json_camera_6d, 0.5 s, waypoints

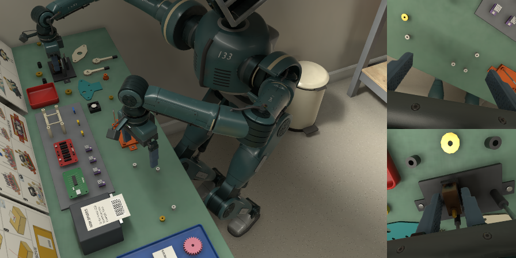R -528 -245 1581, -2 69 72, -42 -66 62, 30. L -145 57 1120, -2 69 72, -66 -55 51, 110. Base. Camera 1839, 2 -69 -72
{"right": {"position": [-0.528, -0.245, 1.581], "rotation": [-0.908, 0.289, -0.304, -0.419, -0.659, 0.624], "gripper": 0.030}, "left": {"position": [-0.145, 0.057, 1.120], "rotation": [-0.748, 0.468, -0.470, -0.663, -0.547, 0.511], "gripper": 0.110}, "base": [0.000, 0.000, 0.000]}

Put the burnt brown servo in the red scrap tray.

{"right": {"position": [-0.528, -0.243, 1.583], "rotation": [-0.908, 0.293, -0.300, -0.420, -0.657, 0.627], "gripper": 0.013}, "left": {"position": [-0.144, 0.057, 1.120], "rotation": [-0.748, 0.468, -0.470, -0.663, -0.547, 0.511], "gripper": 0.110}, "base": [0.000, 0.000, 0.000]}
